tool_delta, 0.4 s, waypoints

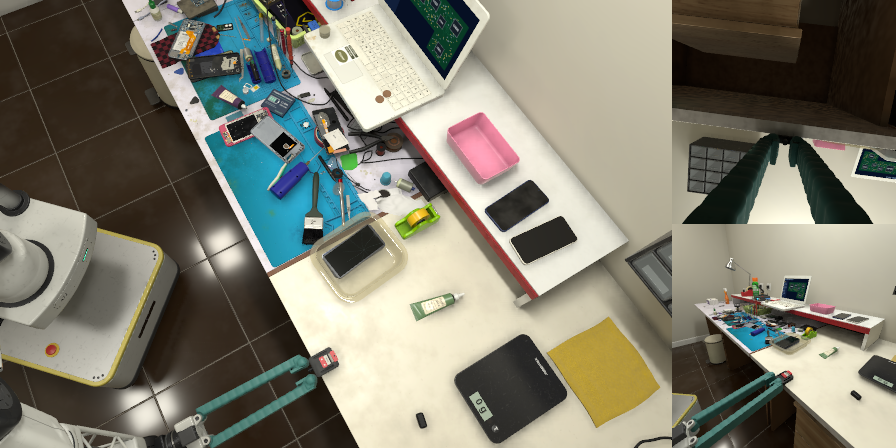R -63 1163 75, 88 -12 47, -47 1 88, 18. Camera 1179, 1 93 36, 100 -1 0

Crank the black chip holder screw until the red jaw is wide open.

R500497496505500540500
